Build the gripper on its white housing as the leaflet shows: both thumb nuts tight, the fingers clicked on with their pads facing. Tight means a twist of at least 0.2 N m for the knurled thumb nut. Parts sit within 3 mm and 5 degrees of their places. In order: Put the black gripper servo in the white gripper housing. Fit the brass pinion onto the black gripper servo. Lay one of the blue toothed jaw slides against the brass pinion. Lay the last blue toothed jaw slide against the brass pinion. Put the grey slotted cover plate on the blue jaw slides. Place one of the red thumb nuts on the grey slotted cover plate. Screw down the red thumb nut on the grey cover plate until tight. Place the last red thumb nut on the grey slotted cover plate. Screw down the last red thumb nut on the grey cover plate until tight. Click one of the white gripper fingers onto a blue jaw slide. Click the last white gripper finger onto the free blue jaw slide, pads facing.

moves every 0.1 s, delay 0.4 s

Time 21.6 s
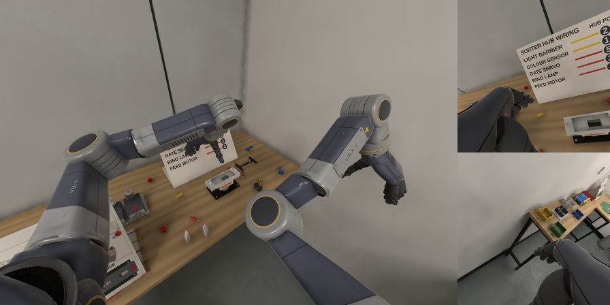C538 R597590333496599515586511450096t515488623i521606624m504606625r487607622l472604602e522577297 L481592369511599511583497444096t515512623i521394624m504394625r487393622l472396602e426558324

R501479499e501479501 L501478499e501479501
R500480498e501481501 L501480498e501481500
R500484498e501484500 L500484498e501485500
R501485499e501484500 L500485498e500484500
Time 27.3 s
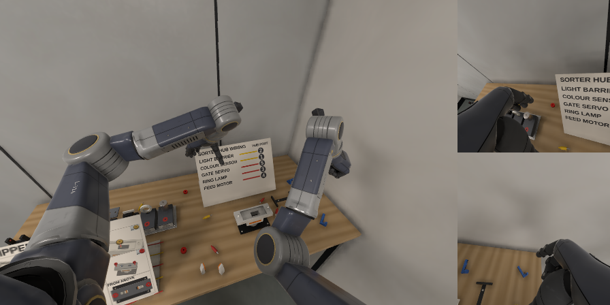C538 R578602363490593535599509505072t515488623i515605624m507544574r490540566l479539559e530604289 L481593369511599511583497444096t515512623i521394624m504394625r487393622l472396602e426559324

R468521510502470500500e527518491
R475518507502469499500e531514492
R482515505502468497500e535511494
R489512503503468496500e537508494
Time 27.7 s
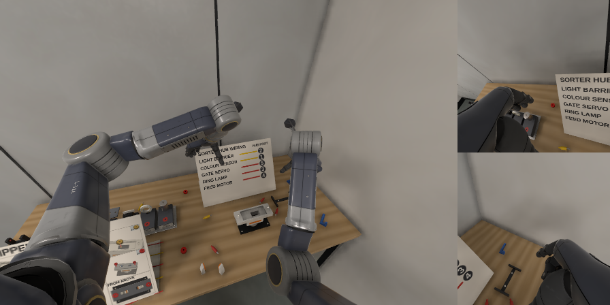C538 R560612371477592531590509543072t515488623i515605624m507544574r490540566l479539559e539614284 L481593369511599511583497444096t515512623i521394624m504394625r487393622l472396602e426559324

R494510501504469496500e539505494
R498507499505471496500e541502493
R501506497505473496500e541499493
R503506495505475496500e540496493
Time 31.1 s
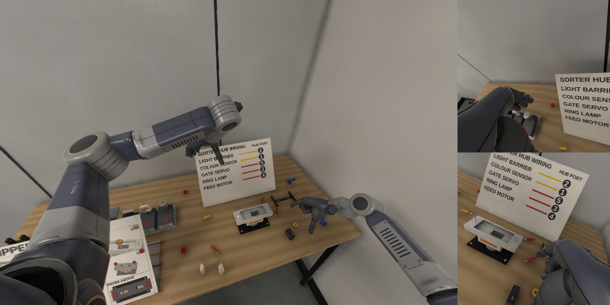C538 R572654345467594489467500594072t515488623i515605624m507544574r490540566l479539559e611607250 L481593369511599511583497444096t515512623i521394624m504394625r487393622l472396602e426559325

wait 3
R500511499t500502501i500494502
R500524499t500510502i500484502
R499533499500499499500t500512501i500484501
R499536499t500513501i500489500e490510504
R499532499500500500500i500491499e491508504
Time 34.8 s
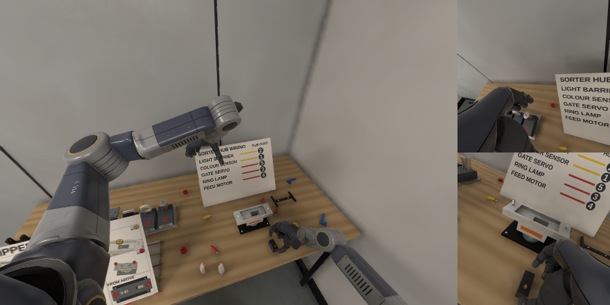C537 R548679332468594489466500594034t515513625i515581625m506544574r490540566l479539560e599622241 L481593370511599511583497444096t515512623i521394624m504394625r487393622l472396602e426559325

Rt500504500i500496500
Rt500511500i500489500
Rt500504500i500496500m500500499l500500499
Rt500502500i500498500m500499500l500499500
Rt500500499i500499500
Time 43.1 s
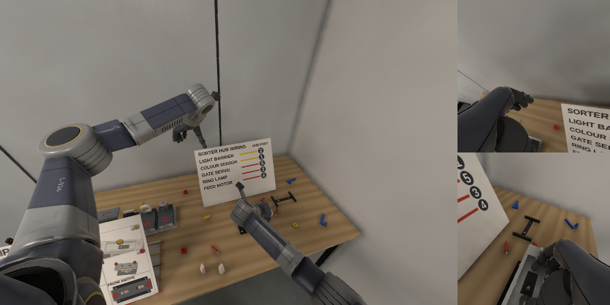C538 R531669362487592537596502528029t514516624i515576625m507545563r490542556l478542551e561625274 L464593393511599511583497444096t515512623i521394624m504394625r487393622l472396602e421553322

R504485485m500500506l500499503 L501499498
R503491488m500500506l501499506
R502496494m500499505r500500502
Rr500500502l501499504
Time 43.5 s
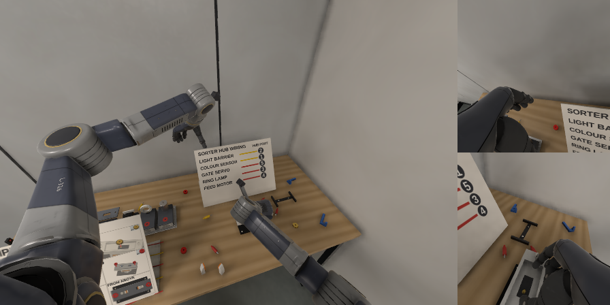C538 R532661359487592537596502528031t514516624i515579626m507544566r490540558l478541552e564625273 L464593393511599511583497444096t515512623i521394624m504394625r487393622l472396602e421552321

Rr500500502l500500502
Rr500500502
Rt500499500i500501500l500500501
Rt500493501i500508501
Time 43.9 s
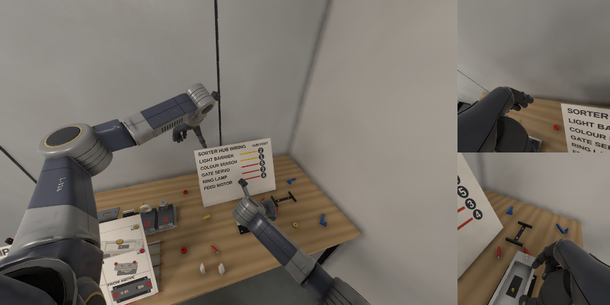C538 R532658356487592537596502528030t515516624i515578626m507544573r490540563l479540558e565626272 L464593394511599511583497444096t515512623i521394624m504394625r487393622l472396602e421552322

Rt500483502i500518501
Rt500476500i500521500r500500501
Rt500479498i500518497
Ri500510497
hold
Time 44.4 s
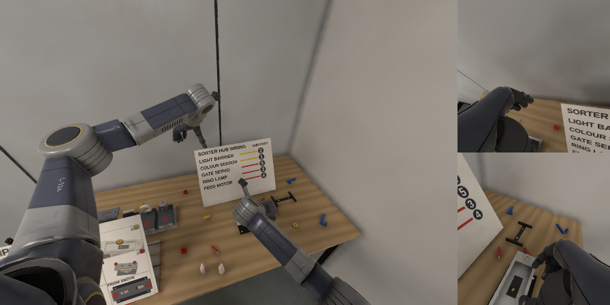C538 R532658356487592537596502528036t515512625i515583626m507544574r490540565l478539560e565626272 L464593393511599511583497444096t515512623i521394624m504394625r487393622l472396602e421552322

hold
hold
hold
hold
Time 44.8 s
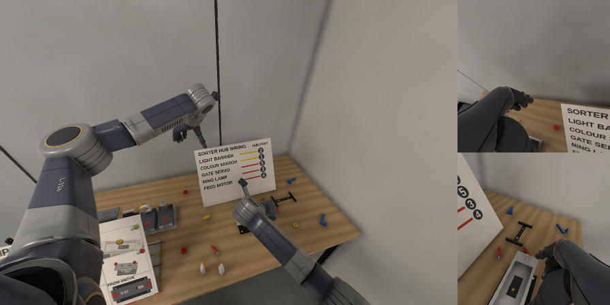C538 R532658356487592537596502528069t515489623i515603625m507544574r490540566l478539560e565626272 L464593393511599511583497444096t515512623i521394624m504394625r487393622l472396602e421552322

hold
R512502499499499499500t500512502i500492501
R525505499498497499500t500516500i500488501
R538509499497496499500t500515498i500489500
R548512498497495498500t500510493e521506480
R553513498497494498500t501510487i500493489e522506479
R554514499496493498500t501510485i501489482e518505479
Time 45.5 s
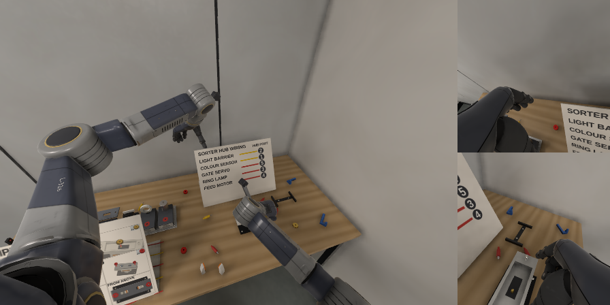C538 R536659356488592536596502529062t515494624i515597626m507544574r490540566l479539560e567627269 L464593393511599511583497444096t515512623i521394624m504394625r487393622l472396602e421552322

R553519499496493497500t501512489i501490484e514504481
R549524499497494497500t500505494i501491491e512502484
R539528498497496498500t500502498i500497498
R527530498498497499500t500502499i500496499
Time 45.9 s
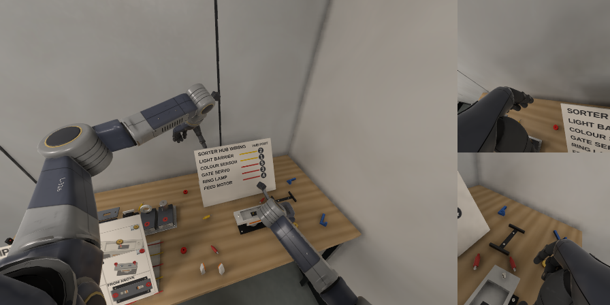C538 R557664355487595530593501537038t516511615i515584621m507544574r490540566l479539560e576629260 L464593393511599511583497444096t515512623i521394624m504394625r487393622l472396602e421552322

R515526499t500503499
R507520499t500503500i500498500
R502511499t500501500i500498500
Ri500499500
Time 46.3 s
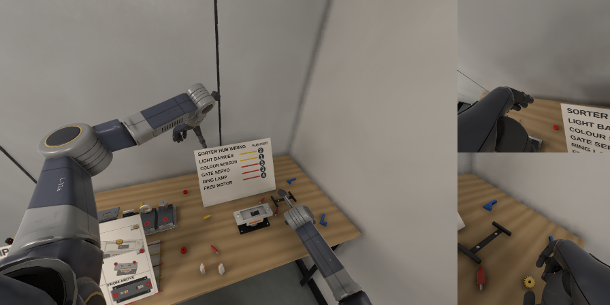C538 R576676355488596523589500545026t516518607i516575608m507544574r490540566l479539560e579631254 L464593394511599511583497444096t515512623i521394624m504394625r487393622l472396602e421552322

Ri500498500
Ri500501500
R500501499i500501500
R499507500
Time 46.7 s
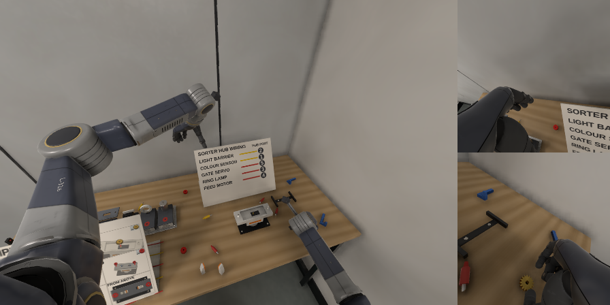C538 R579684355488597523589500546022t516521606i517572608m507544574r490540566l479539560e578631253 L464593393511599511583497444096t515512623i521394624m504394625r487393622l472396602e421552322

R499512501
R499513501500500499500
R499512500
R500507499
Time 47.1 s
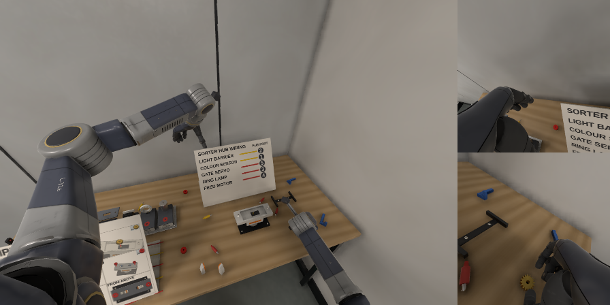C538 R579685355488596523589500546022t516521606i517573608m507544574r490540566l479539560e578631253 L464593393511599511583497444096t515512623i521394624m504394625r487393622l472396602e421552322

hold
R500500499
hold
hold
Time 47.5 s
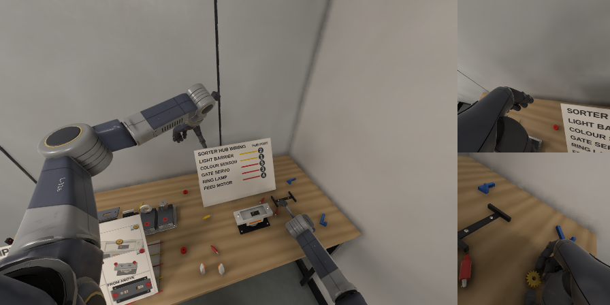C538 R579690356489597523589500546022t516521606i517573608m507544574r490540566l479539560e577631254 L464593393511599511583497444096t515512623i521394624m504394625r487393622l472396602e421552322

hold
Rt501504500i501496500
Rt501509500i501492500
R500499499t500503500i500498500r500500499l500500499
Rt500504499i500497498m500500497r500500497l501500497
Rt500503499i500497498
Rm500500497r500500497
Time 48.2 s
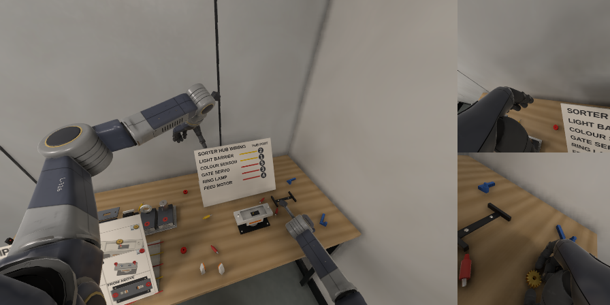C538 R579690356488597523589500546017t517524606i517569608m507544574r490540566l479539560e577631255 L464593394511599511583497444096t515512623i521394624m504394625r487393622l472396602e421552322

Rm500500497r500500497l501500497
Rt501504499i501496500m500500497
Rm500500497r500500497
Rt501504499m500500497r500500497l500500498
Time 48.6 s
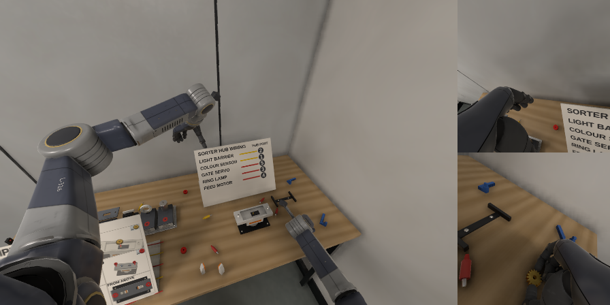C538 R579690356489597523589500546012t517528606i518566606m507544571r490540563l479539557e577631254 L464593393511599511583497444096t515512623i521394624m504394625r487393622l472396602e421552322

Rt500505499i500495499m500500497l500500498
Rm500500497r500501498
Rm500500497l500501498
R500499499
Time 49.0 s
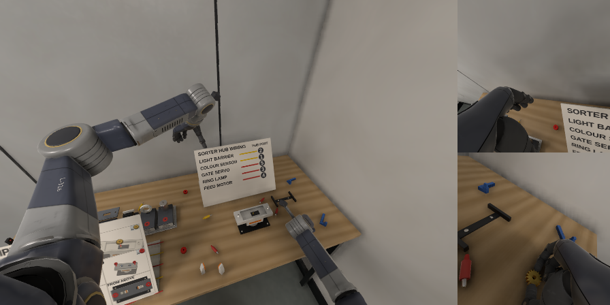C538 R579690356489597523589499546011t518528606i518566607m507544567r490540560l479539554e577631255 L464593394511599511583497444096t515512623i521394624m504394625r487393622l472396602e421552322

R500497499i501495498m500501498r499501499
R499493499
R498487499t501506498i501494498r499501499l500501499
R494481499500499500500
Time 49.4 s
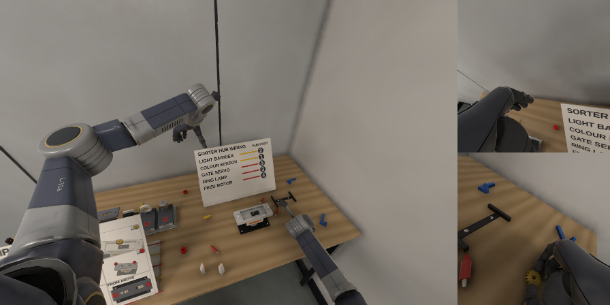C538 R579690356489597523589500546011t517529606i517565607m507544564r491540558l479540552e578631255 L464593394511599511583497444096t515512623i521394624m504394625r487393622l472396602e421552322

R480472501500497500500
R466466502500495500500t500506497r500502499l500501500
R457465504500494500500
R452467505500493501500e498492522
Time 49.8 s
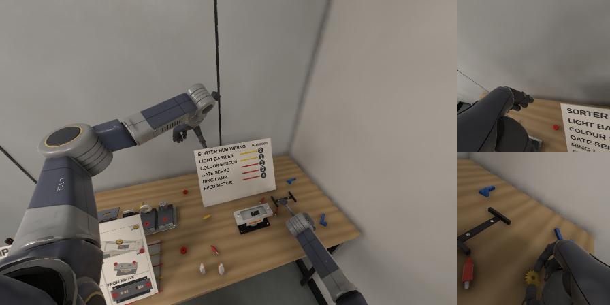C538 R577684356488597523589500546011t518528607i518565608m507545562r490541557l478541551e577631254 L464593393511599511583497444096t515512623i521394624m504394625r487393622l472396602e421552322

R449470504500493501500e496490525
R449473504500492500500e492489526
R449478504500492500500e488488526
R451486504499493501500e486489524
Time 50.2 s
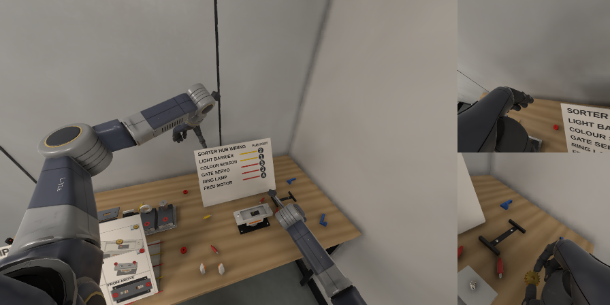C538 R559670358486596522584500554011t518528607i517565608m507545562r490543556l478542551e576629260 L464593394511599511583497444096t515512623i521394624m504394625r487393622l472396602e421552322

R461500503499494500500e486493518
R471513501500496500500e488497510
R484519500
R495519500501499501500
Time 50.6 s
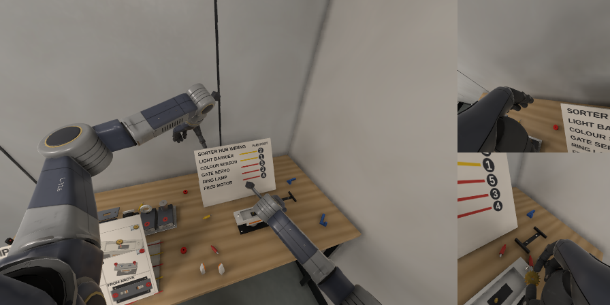C538 R536661360483597520578500563011t518529607i517565608m507545562r490543556l478542551e571625271 L464593393511599511583497444096t515512623i521394624m504394625r487393622l472396602e421552322

R500512499
hold
hold
hold
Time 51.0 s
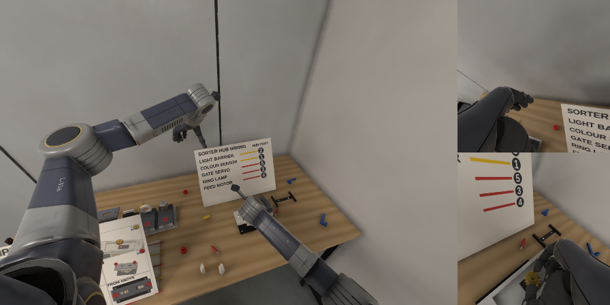C538 R528668361483597519575500566011t518529607i517565608m507545562r490543556l478542551e568624272 L464593393511599511583497444096t515512623i521394624m504394625r487393622l472396602e421552322

R500499498501500499500
R500499498502499498500
R500499499502499498500
R501500499502500498500
R501500498503500498500
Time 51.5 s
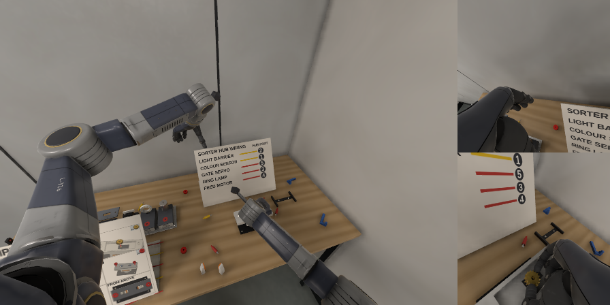C538 R528669361483596520575500566011t518529607i517565608m507545562r490543556l478542551e567625272 L464593393511599511583497444096t515512623i521394624m504394625r487393622l472396602e421552322

R501501498
R501503499501500499500
R501505499501500499500
R500505499
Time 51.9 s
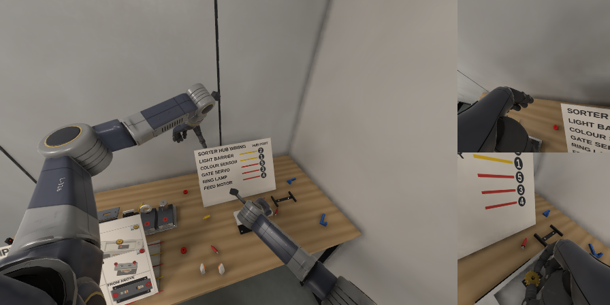C538 R528669361486596523574496567011t518529607i517565608m507545562r490543556l478542551e567625271 L464593393511599511583497444096t515512623i521394624m504394625r487393622l472396602e421552322

R500505499
R501504499
R501502498
hold
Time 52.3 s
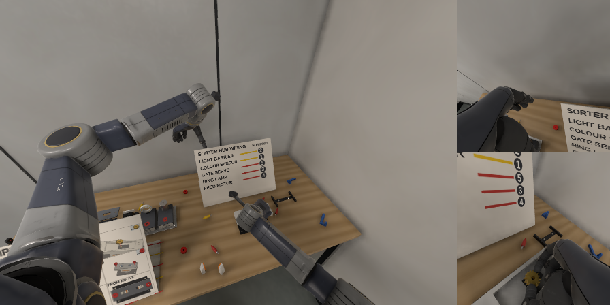C538 R528671361487596524574493567011t518529607i517565608m507545562r490543556l478542551e567626271 L464593393511599511583497444096t515512623i521394624m504394625r487393622l472396602e421552322

hold
R501499499
hold
hold
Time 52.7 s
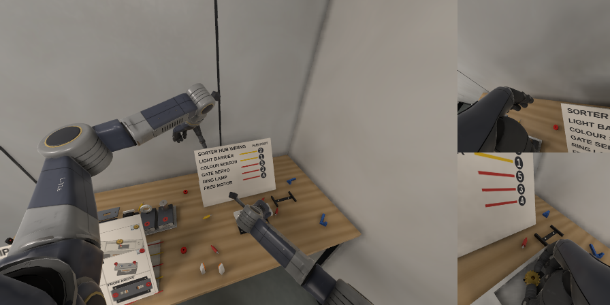C537 R528671361487596524574493567011t518529606i517565608m507545562r490543556l478542551e567626271 L464593394511599511583497444096t515512623i521394624m504394625r487393622l472396602e421552322

R500500499
Rt499505498i501495497
Rt500502500i501498499
Rt500499500i500501500
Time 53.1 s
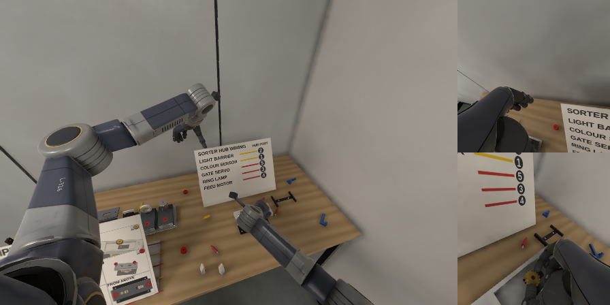C538 R528671361487596524574493567011t518529606i517565608m507545562r490543556l478542551e567626271 L464593393511599511583497444096t515512623i521394624m504394625r487393622l472396602e421552322

Rt500498500i500502500
Rt500496500i499504500
Rt500495501i499505500
Rt499494501m500499504r500498504l500499503
Rt499495500m500499506r500499503
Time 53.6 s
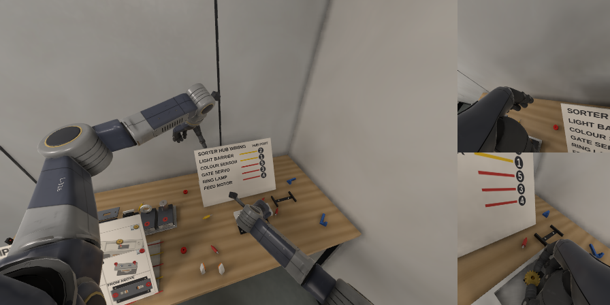C538 R528671361487596524574493567012t518528606i518566608m507545562r490543556l478542551e567626271 L464593393511599511583497444096t515512623i521394624m504394625r487393622l472396602e421552322

Rm500501507r500498507l501498506
R500496498t498497500m500500506r500500504l501499503
R500491497m500500505r500500504
R502484498t499500500m500499504r500500502l500500502
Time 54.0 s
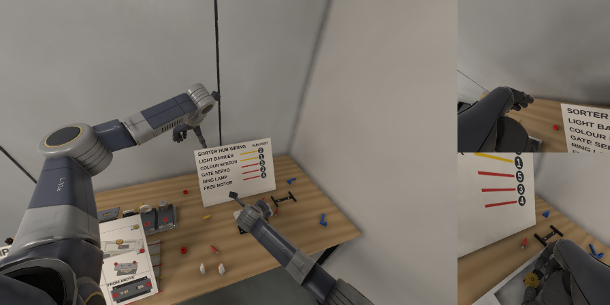C538 R528671361487596524574494567019t518523607i517571608m507544566r490542559l478541553e567626271 L464593393511599511583497444096t515512623i521394624m504394625r487393622l472396602e421552322

R502478498t500502500r500500502
R503478497t501502500r500500502
R503482496l500500501
R503489497r500499501
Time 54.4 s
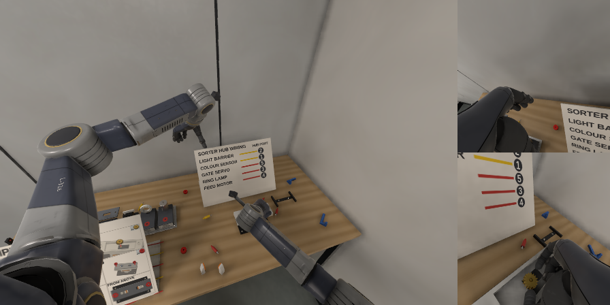C538 R528667361487596524574493567022t516521607i517571608m507544573r490541563l478540556e567626271 L464593393511599511583497444096t515512623i521394624m504394625r487393622l472396602e421552322

Rr500499501
Rl501499501
hold
R500499499
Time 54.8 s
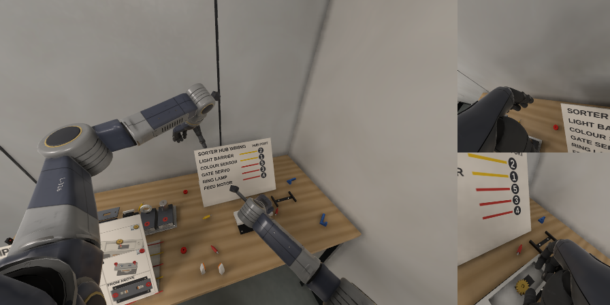C538 R529660360487596524574493567020t517523607i517571608m507544574r490541565l478540558e568625271 L464593393511599511583497444096t515512623i521394624m504394625r487393622l472396602e421552322

R500491499
R500481498
R500477498
R501479499e503493509
R501486499
R501494499
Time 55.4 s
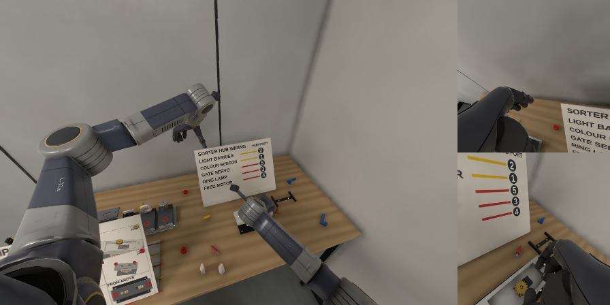C538 R529657360487596524574493567020t517523607i517571608m507544574r490540566l479539559e568625272 L464593393511599511583497444096t515512623i521394624m504394625r487393622l472396602e421552322

hold
hold
hold
B505496505
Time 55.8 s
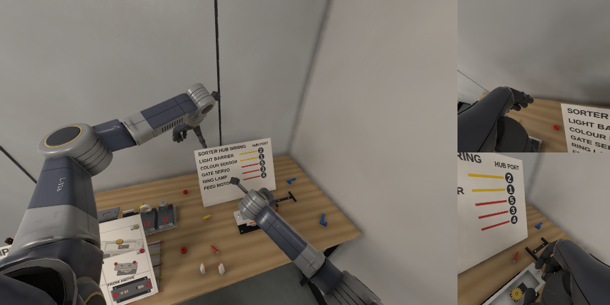C538 R529650360487596524574493567020t517523607i517571608m507544574r490540566l479539559e569623274 L464593393511599511583497444096t515512623i521394624m504394625r487393622l472396602e421552322

B514488517
B525479530
B534472541
B541467548
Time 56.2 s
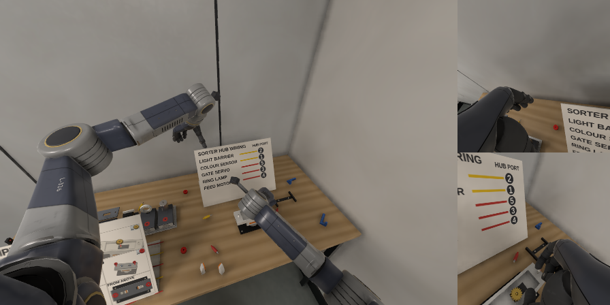C537 R529650360487596525574493567020t517523607i517571608m507544574r490540566l479539559e570623275 L464593394511599511583497444096t515512623i521394624m504394625r487393622l472396602e422552322

B545464552
B545465553
B541468549
B534473541
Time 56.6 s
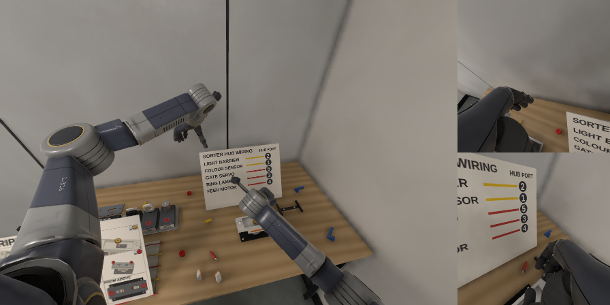C537 R530650361487596524574493567020t517523607i517571608m507544574r490540566l479539559e570623275 L464593394511599511583497444096t515512623i521394624m504394625r487393622l472396602e422553323

B525480530
B514489517
hold
hold
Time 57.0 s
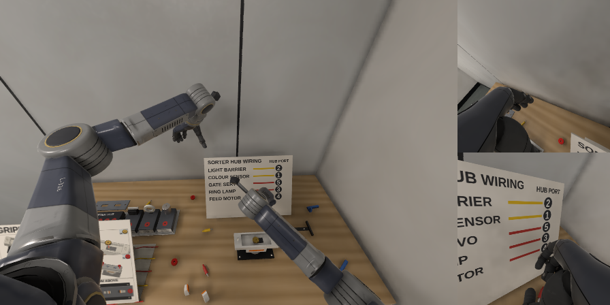C538 R529650359487596524574494567020t517523607i517571608m507544574r490540566l479539559e568623273 L463593393511599511583497444096t515512623i521394624m504394625r487393622l472396602e420552321

hold
hold
hold
hold
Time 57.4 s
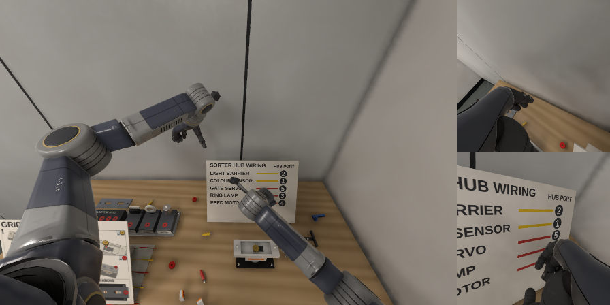C538 R529650359487596524574493567020t517523607i517571608m507544574r490540566l479539559e569623274 L463593393511599511583497444096t515512623i521394624m504394625r487393622l472396602e420552321

hold
hold
hold
hold
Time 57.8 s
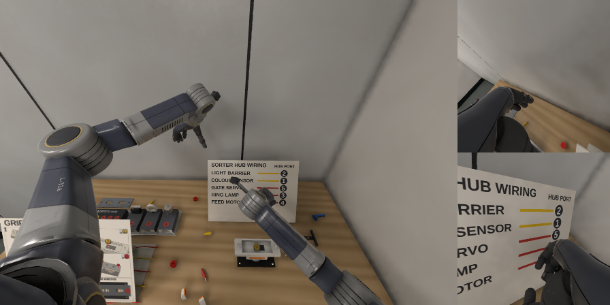C538 R529650360487596524574493567020t517523607i517571608m507544574r490540566l479539559e569623274 L464593394511599511583497444096t515512623i521394624m504394625r487393622l472396602e421552321

Ri500501501
Rt501496507i499507509
Rt501484516i498520516
Rt501473517i498526515
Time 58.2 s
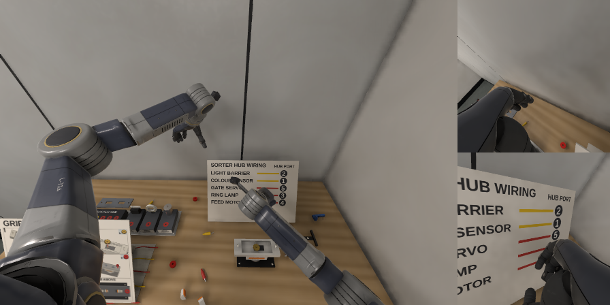C537 R529650360487596524574493567020t517523607i517571608m507544574r490540566l479539559e569623274 L464593393511599511583497444096t515512623i521394624m504394625r487393622l472396602e421552322

Rt501471509i500525506
Rt498480501
Rt497491498i501506498
Rt497496499
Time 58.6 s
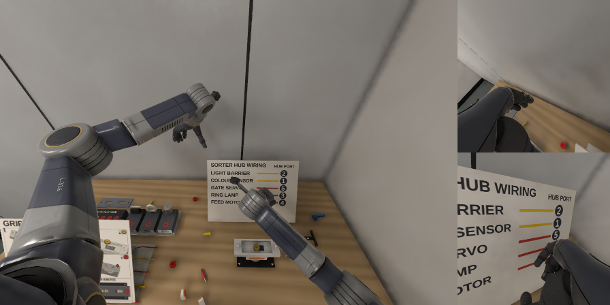C538 R529650360487596524574493567044t518508622i514591624m507544574r490540566l479539559e569623274 L464593393511599511583497444096t515512623i521394624m504394625r487393622l472396602e421552322

hold
Ri500501500
hold
hold
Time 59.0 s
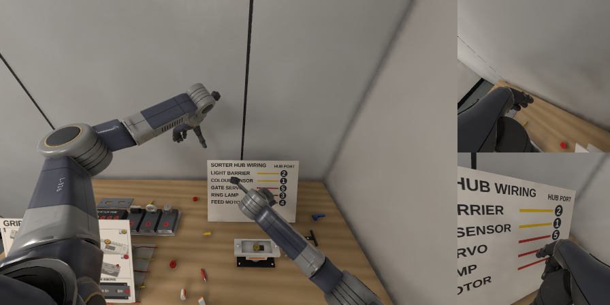C538 R529650360487596524574493567071t516489623i515605624m507544574r490540566l479539559e569623274 L464593393511599511583497444096t515512623i521394624m504394625r487393622l472396602e421552322

R512502498500503501500t500507502i500486502
R525505498501506501500t500512502i500482502
R537508498501508502500t500511501i500484501
R547511497501510502500t500511500i500488500
R553512497501512502500t500509500i500488500e513507481
